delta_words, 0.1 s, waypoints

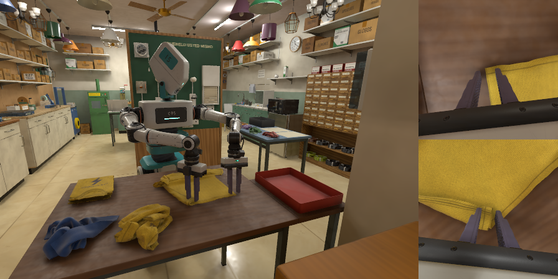R -74 482 858, 1 100 -1, 86 -1 -51, 32. L 126 487 931, 1 98 -19, -91 -7 -40, 33. Base. Camera 1306, 0 24 97, 100 0 0

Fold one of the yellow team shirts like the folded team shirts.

R down 8 away 1 tipaway 0 L down 6 tipaway 0
